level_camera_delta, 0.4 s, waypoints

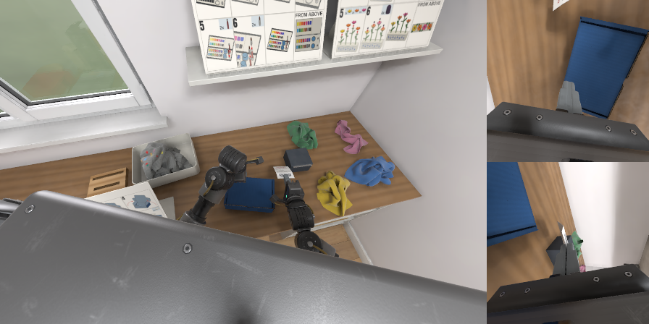R 192 658 328, -3 35 93, -2 -94 35, 0. L 4 651 344, 19 95 24, -5 25 -97, 0. Base. Head 12 58. Camera 808, 0 85 53, 100 0 0

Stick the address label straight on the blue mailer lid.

R376514435512513500500 L500500500 B500500500 E501499
